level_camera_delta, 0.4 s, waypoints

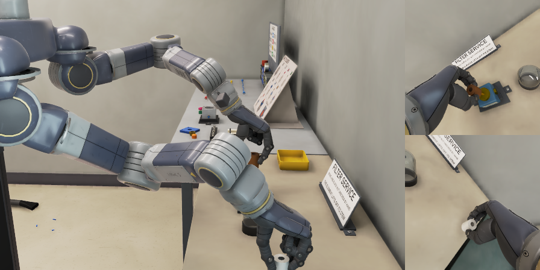R 135 428 653, 0 100 0, 96 0 28, 18, tips 15 31 124, 24 65 126, 6 62 125, -10 43 56, -22 42 51. L 126 365 1019, 0 100 0, -100 0 -3, 18, tips 14 -30 123, 23 -63 125, 5 -64 125, -11 -43 56, -22 -42 51. Base. Camera 491, 0 28 96, 100 1 0

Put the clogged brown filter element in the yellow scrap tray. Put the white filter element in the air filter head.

R500488499500500500485t502517495i498490497m500493497r500500500l500500500 L500488500500500500486t502476491i498512495m501513494r500500500l500500500
